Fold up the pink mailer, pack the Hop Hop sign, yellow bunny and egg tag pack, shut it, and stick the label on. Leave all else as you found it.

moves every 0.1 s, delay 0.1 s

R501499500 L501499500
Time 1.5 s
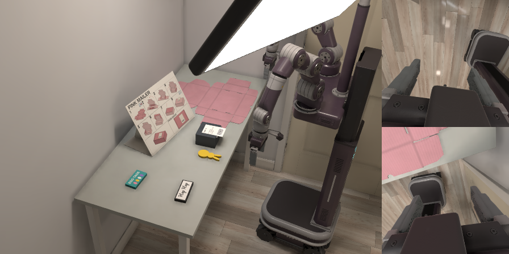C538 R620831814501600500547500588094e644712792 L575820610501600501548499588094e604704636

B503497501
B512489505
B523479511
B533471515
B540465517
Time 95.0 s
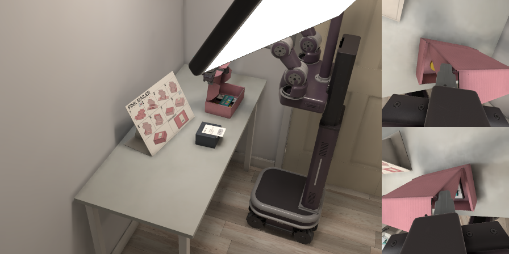C538 R557815813467588466546546576000e616712811 L532815760507588547532454583000e573714717

R526516483 L529516491
R524519483 L527519492
R523522483 L526522492
R521524485 L524524492
R519526486 L521526493e493510501
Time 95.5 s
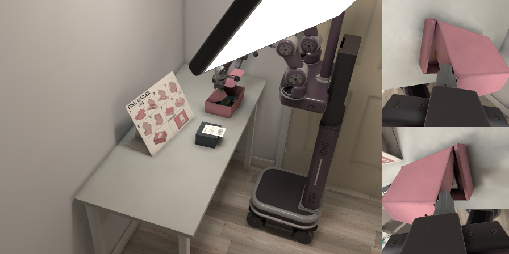C538 R570824806467588466546546576000e619713810 L545824753507588547532454583000e576714715

R517527487 L520526495
R515529489 L518528496
R513528490 L515527496
R508517493 L511516498
R504506495 L506505500
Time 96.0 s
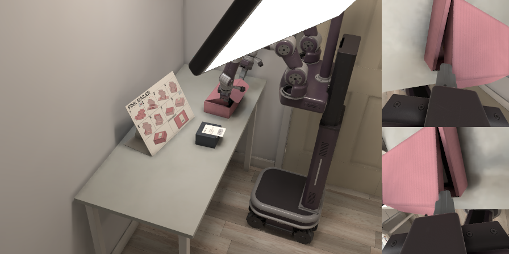C538 R577837802468588465546546576000e618722810 L552837750508588546532454583000e573722715

hold
hold
hold
hold
R508488512501495500510 L495495486
R513475525504490501512 L486490474500499498500
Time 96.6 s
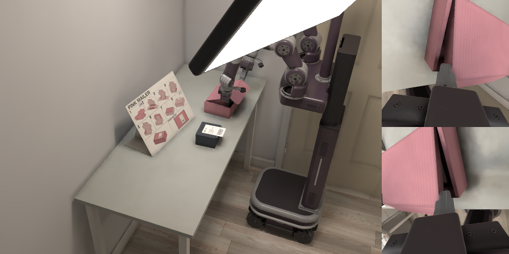C538 R578836804469588465544546577010e619720812 L551836748508588546532454583000e572721713

R510470520509484501500 L473485486499489494500
R504471509513477501508 L462483507498478489500
R500473504514474501500 L458483519497473487500
R499474503515473501509 L460485524497472486500
R500474502515473502500 L467489530497472485500
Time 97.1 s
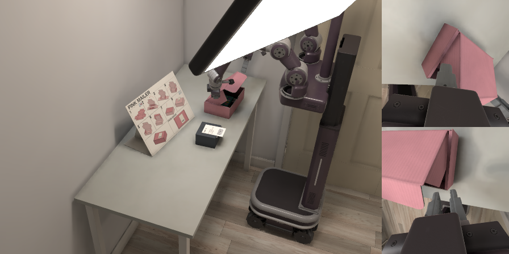C538 R580820810478594475507527596029e625706807 L532829751508589546490455589000e566720714

R499473501515474502509 L476494537497473485500
R498475499515474501500 L486502543497474485500
R496479496515474501508 L494509548496475485500
R493484492516474502500 L501515550496476485500
R491488487516475502509 L505518549496477486500
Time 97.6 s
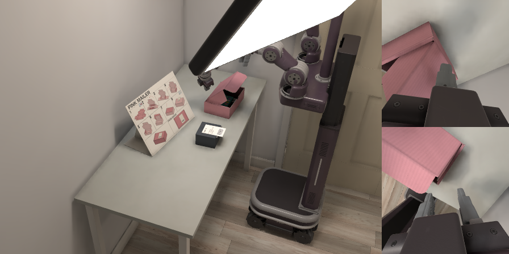C538 R577809809483598494459498591046e629698798 L525831775514590542439474575000e563732729

R489493481517476501500 L508520547496477487500
R487497477517476501508 L511522546496478487500
R485499474517476502500 L513525544496479488500
R485501473517476502509 L514525539496482490500
R484502472517476502500 L510516524497489494500
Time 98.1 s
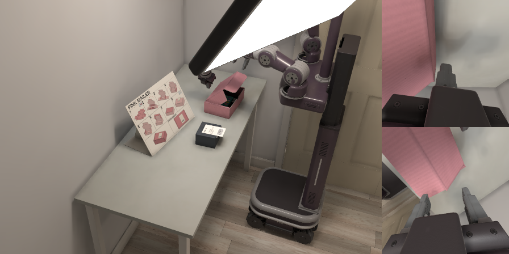C538 R570807797478596517424472559072e627698785 L530844799519590539412499547000e565750744

R485501474516477503500 L504505508
R491500483510486502500
R498499493504495501500 L501499499
hold
hold
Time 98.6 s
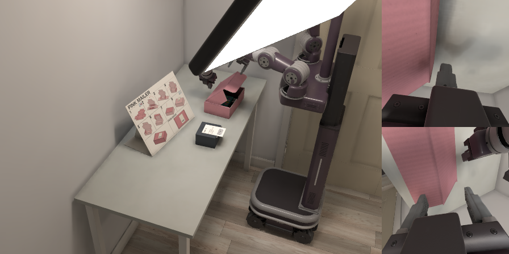C538 R565808789471592527414462535072e626701779 L531846801519590539410500544000e565752745

hold
R501499500
hold
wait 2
R507515496500501500500 L506507497
R513529492500502500500 L510516495500501500500
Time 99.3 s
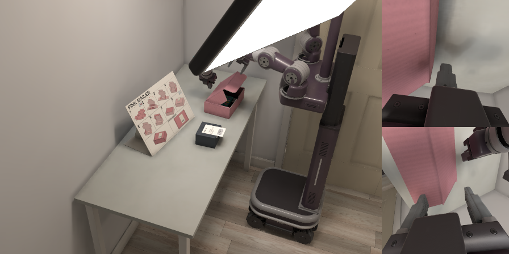C538 R565808790471592527415462536072e625702779 L531846801519590539410500544000e565753745

R511527493500501502500 L510517495
R505519496501500504500 L506513497501501500500
R502515498502499505500 L503507498
R501515500503499505500 L502502499
R499516501502500504500
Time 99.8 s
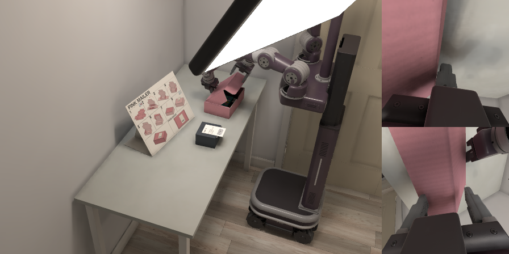C538 R569821787466590529417457535072e626712777 L534853799520590540411500545000e565756745

R497516502501500503500
R496516502
R495515503501499501496
R495514503500500500500
R496513503499500498491
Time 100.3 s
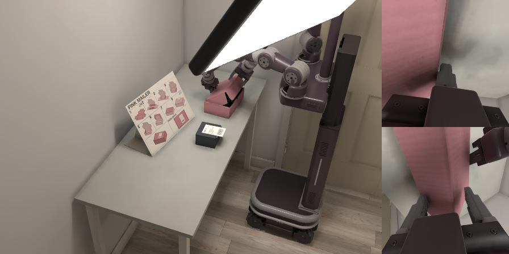C538 R566830789463588531418454534068e623721777 L535853799520590540411500545000e565756745

R498512502498500497500
R500512500498501496493
R501512499498501495500
R502513499497501494490
R504513499496501492490
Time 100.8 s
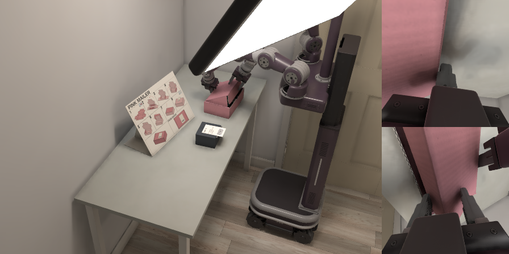C538 R565837789470592527415462537049e615723777 L535853799520590540411500545000e565756745

R507512498496501491500
R511511497495501489500
R515510496494502486508
R514510496494502487500
R509511497495501490510 L500497500
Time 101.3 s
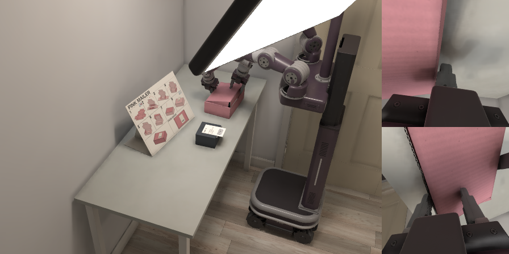C538 R570842787489598519411482542057e604722779 L535853799520590540411500545000e565755745

R506512498 L499491501
R504511499499500498500 L497484502
R503508499 L497475502
R503506500 L497470501
L498479501
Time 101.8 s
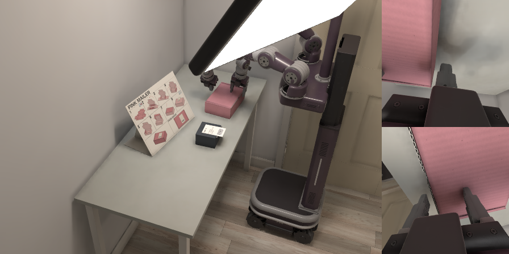C538 R571847787496599515410489543068e600726779 L533845800520590540411500545000e565749744

hold
hold
L500499500
R503500500 L501498500
R503486500 L501492500
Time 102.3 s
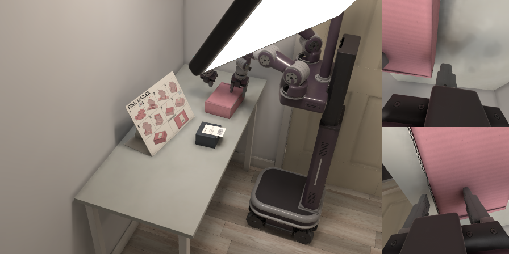C538 R571848787495599515410489543068e600726779 L532842800520590540411500545000e566748744

R503471502500503499494 L501486496498500501510
R504474512497514501500 L499484478493500506508
R507485523495525503494 L497488459487500512512
R507491529494530504500 L495491450483501515500
R506493528493532504493 L495493448481501515517
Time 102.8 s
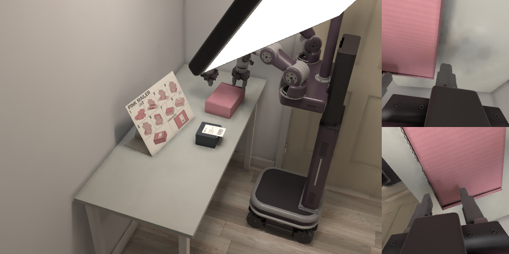C538 R573838793496599511425490565056e605717787 L531836788509596528411495545000e569733741

R504494522493532503500 L498495446484501515500
R500495515494531503494 L503496445491500516505
R497496507494531502500 L506496445499499518500
R495497503494531502494 L509497446505499519505
R494497502493531502500 L510497446507499519500e504483472
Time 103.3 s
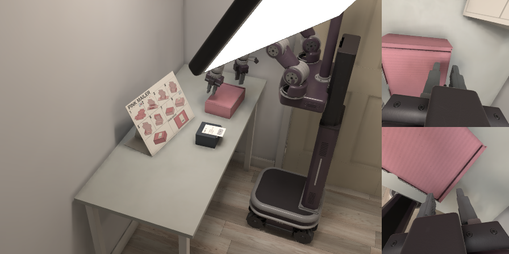C538 R573836802495600501476497597036e606715796 L531834760478597514415474546027e575717731

R494498502493531501494 L509497445506498520503e499491472
R494498502493531500500 L506497442503496522500e495501472
R495498502492531500494 L508498443502495523500e491511474
R495498503492531500500 L509498442502495521500e485518469
R495498503492531499496 L511498443504495518500e482524459
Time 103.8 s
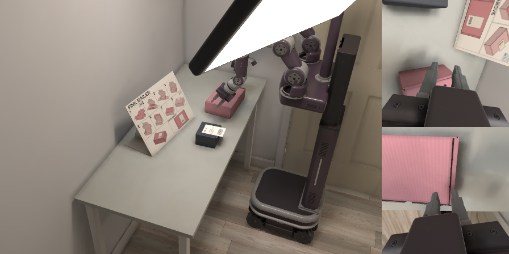C538 R570835803492599492535510593025e606716800 L535832730443579521430439538030e571718715

R494498502492531498500e499503505 L513500444506496514500e484528442
R494498502492531498500e496502508 L515502444508497512500
R495498502492531497500 L517505447509497511500
R495498502491530497500 L520508450509496512500
R495499502491530497500 L524513454507495512500
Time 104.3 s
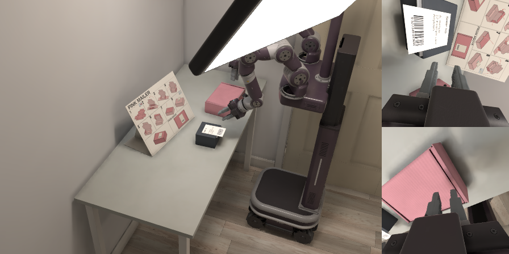C538 R566834805489598483581519555021e606717805 L543833702425559528445420523030e568735675

R494498503491531496500 L527515460505495511500
R495498503491530495500 L519511476503497507500
R495498504491530495500 L507504492
R494500505490530495500 L501500500
R493499504490530494500
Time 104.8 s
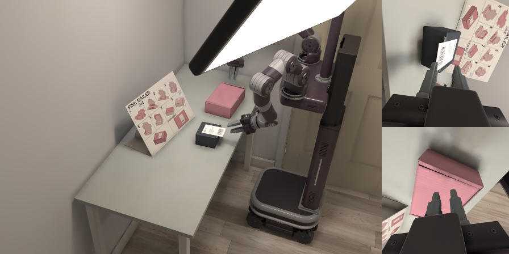C538 R563834806485595474599515498021e605720809 L551838689416547527456412514030e579748653

R494498503490530494500
R496498502491527494500
R498498502494517497500
hold
hold
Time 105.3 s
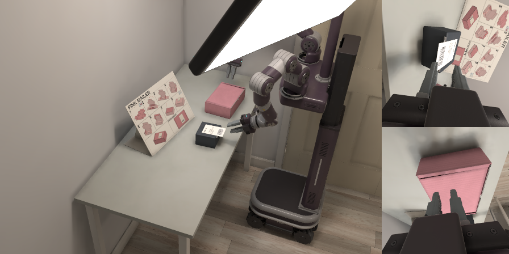C538 R560833807481593468589502454021e605721812 L551838689416547527455412514030e579748653

hold
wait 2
L502499501
R501499500
hold
hold
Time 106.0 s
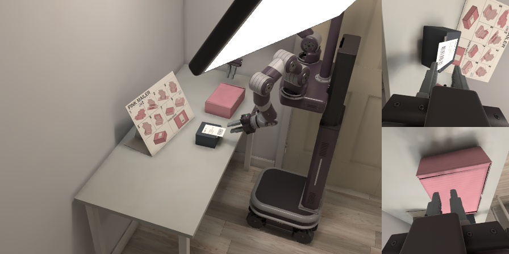C538 R560833807481593468589503455021e605721812 L551838689416547527455412514030e579748653

R502499500 L497507501501500505500
L494514502503501510497
L494517502504501512500
L493516501504501512496
L488511504503501510500
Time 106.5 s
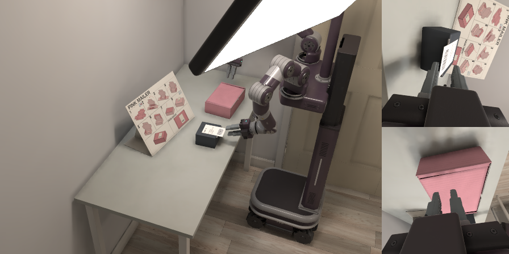C538 R560833807481593468589503455021e605721811 L548845690410531530470405510025e579764652

L483505507502500506500
L485501507
L490499505
hold
hold
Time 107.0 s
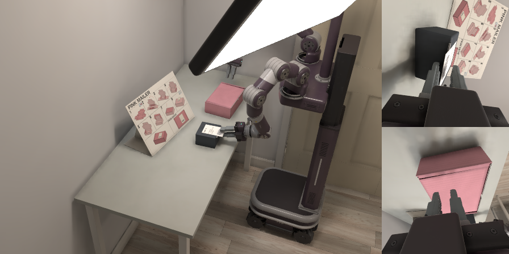C538 R560833807481593468589503455021e605721811 L541847692409526531475404508025e573768659

L501499500500500501500
L501499500500500501487
hold
hold
hold
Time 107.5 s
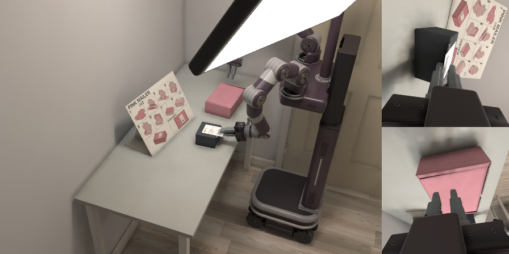C538 R560833807481593468589503455021e605721811 L541847692408526531476403508012e574768658

L501499500500500500488
hold
hold
hold
hold
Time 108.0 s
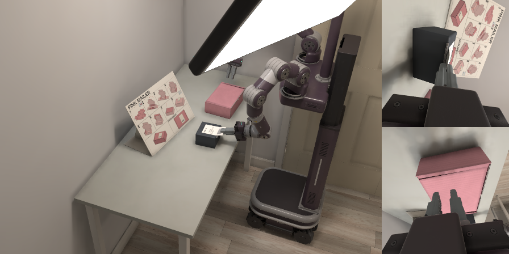C538 R560833807481593467589503455021e605721812 L541846692408524531477403507000e574768658

L501501500
L502498500
L504492499
L506483498499500499500
L510474498
L511467498
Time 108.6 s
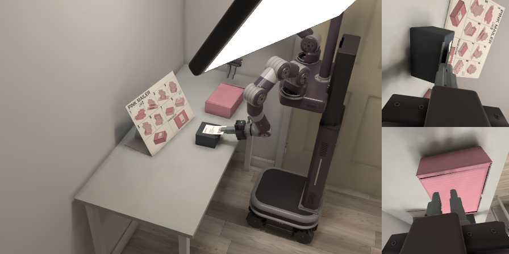C538 R560833807481593468589503455021e605721811 L542841691408526531475403508000e575761656

L511460497
L502463508500501499500
L486476527500503498500
L478487542499505497500
L480492549499505496500
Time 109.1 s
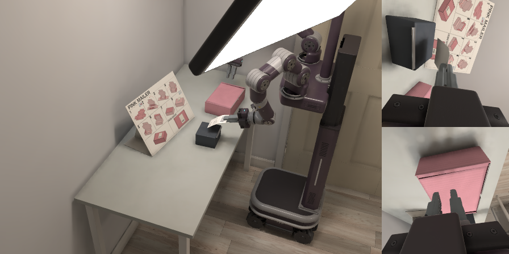C538 R560833807481593468589503455021e605721811 L541825698410529533472404509000e569743669

L488494551499504496500
L496494552499503497500
L502495552499502498500
L506496552499502499500
L510497551
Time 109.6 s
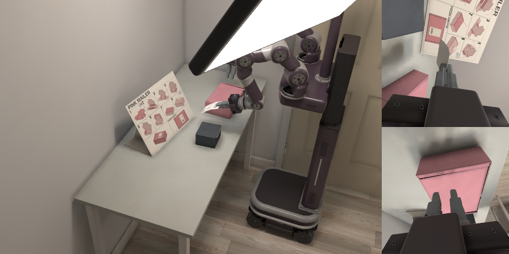C538 R560833807481593468589503455021e605721811 L537823725415536538467407514000e565737710

L515498550499502500500
L519498549
L521498548500501501500
L522498548501502502500
L522500548501502502500
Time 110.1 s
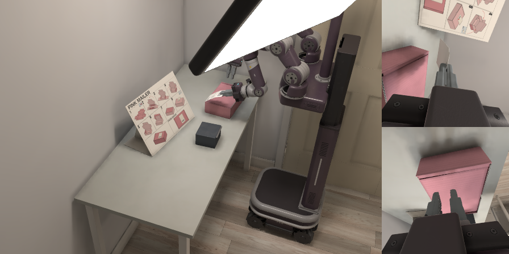C538 R560833807481593467589503455021e605721811 L545822752415536539468407516000e583736744

L522502547501501503500
L523504546502501503500
L523507545503501504500
L522512544503501504500
L517512532502501503500
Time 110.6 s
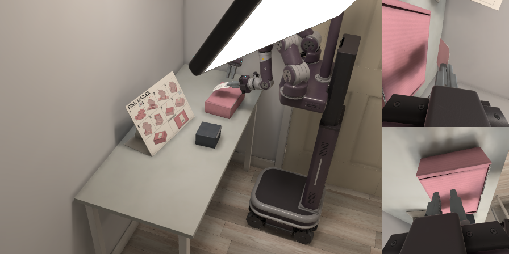C538 R560833807481593467589503455021e605721811 L557825777414528542475404513000e606742763

L509505514
L502500502
hold
hold
hold
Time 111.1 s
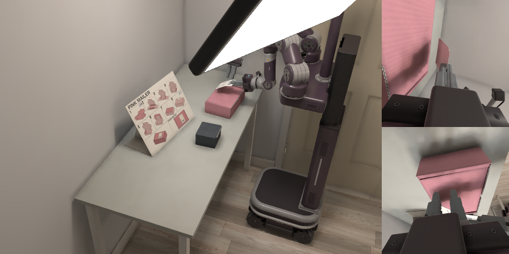C538 R560833807481593467589503455021e605721811 L560828784414526543477404512000e609744764

hold
L500499498
hold
L500499498
hold
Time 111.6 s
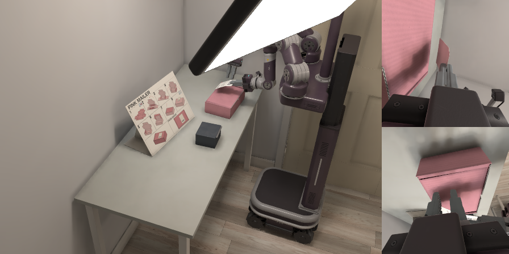C538 R560833807481593467589503455021e605721811 L560828783414526543477404512000e609744764

hold
R492500483 L501507499
R483502468 L501514498
R480505462 L501515497501501500500
R481508463500501500500 L502514497
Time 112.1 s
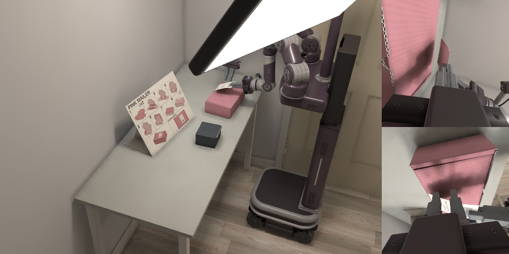C538 R554835798481593468589503455020e601722805 L560833781413527542476404513000e608749765

R483517464 L507513504
R488525474 L509517496
R494521485499500499500 L509517497
R498512495499499498500 L508516497
R500509497498498497500 L504509500
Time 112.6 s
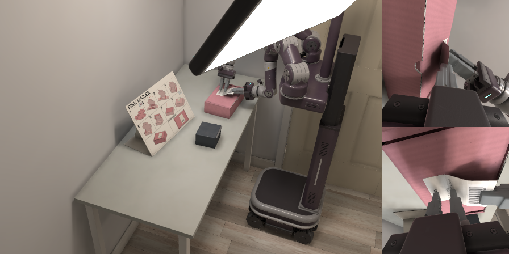C538 R549844787484593467589500455021e595731798 L564842781414526543477403512000e612759766

R500507498497499497500 L501503501500501500513
R500505499498500498500 L500498501
R499503499500500501500 L501497500500500500504
R499503498503503507500 L501496499
R499502498505505512500 L502495497
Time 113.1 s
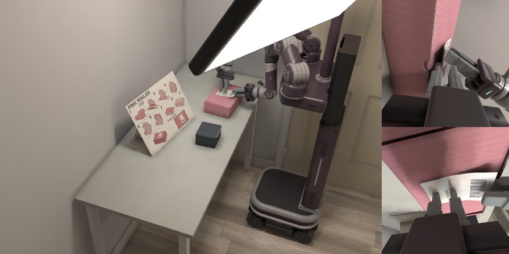C538 R549845786485593466590498456020e594733799 L564842781414526543477403512016e612759766

R502502499504504508500 L507495486
L509495474501500500510
L499493466
R503502499 L486491462500500501511
R505496498499498496500e500501501 L479488460e454499481
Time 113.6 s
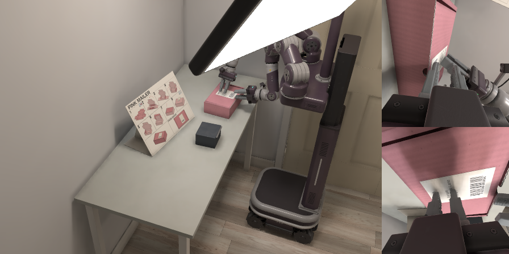C538 R548845786474592471587509452020e596731797 L565839770414526544476404512036e611758765

R511490495498497494500e501499500 L477485461500500501511e447496474
R523490489498498495500 L476484462e444494464
R533495484498498496500 L477483461500500501512
R528503486498498496500 L477483461e450486441
R516509492498498495500e500503499 L478485464e463483436
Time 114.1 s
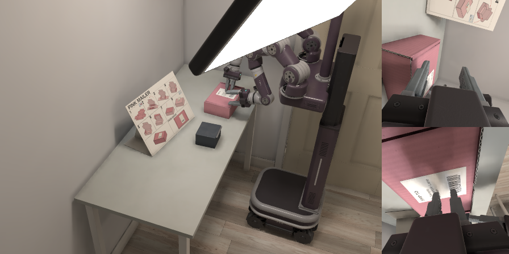C538 R560843781484593466590500456021e599727795 L551831747414527544476404512060e579753741

R507510497 L486490478e481488457
R502507499499500500500 L496496493
R501503500502503507500
R501501500505505511500 L501499501
R499495502503502504500
